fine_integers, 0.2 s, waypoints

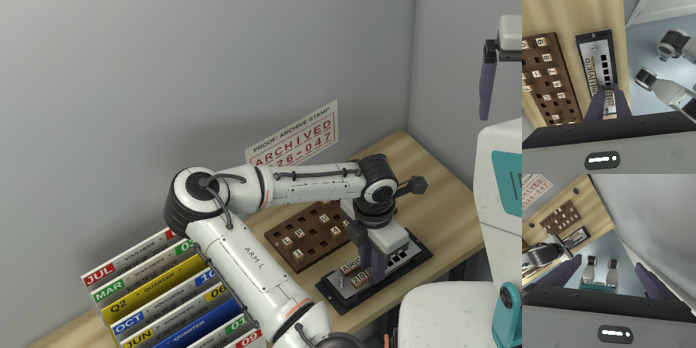R 439 -32 1188, 0 0 -100, 0 -100 0, 128. L 392 198 818, 0 0 -100, -78 -63 0, 21. Camera -490 201 2149, 63 13 -76, 10 -99 -9
43925,-3211,118822,-31408,9,-10,12800,39186,19782,81828,28344,-13499,-40,2073

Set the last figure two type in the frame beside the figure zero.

43940,-3276,118810,-31412,7,-4,12800,39219,19846,81850,28404,-13299,-39,1974
